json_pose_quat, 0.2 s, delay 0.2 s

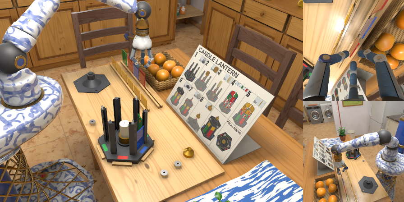R 549 -208 143, -1 -1 -100, 90 -43 -1, 26, tips 0 -21 147, 19 10 147, -18 11 146. Base. Camera -291 -900 763, 63 47 -61, 62 -79 3
{"arm": {"position": [0.549, -0.208, 0.143], "rotation": [0.000, -0.846, -0.533, 0.007], "gripper": 0.026, "thumb": [0.000, -0.021, 0.147], "index": [0.019, 0.010, 0.147], "middle": [-0.018, 0.011, 0.146]}, "base": [0.000, 0.000, 0.000]}

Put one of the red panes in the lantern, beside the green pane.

{"arm": {"position": [0.551, -0.207, 0.126], "gripper": 0.016, "thumb": [0.000, -0.016, 0.147], "index": [0.014, 0.007, 0.147], "middle": [-0.014, 0.009, 0.146]}}
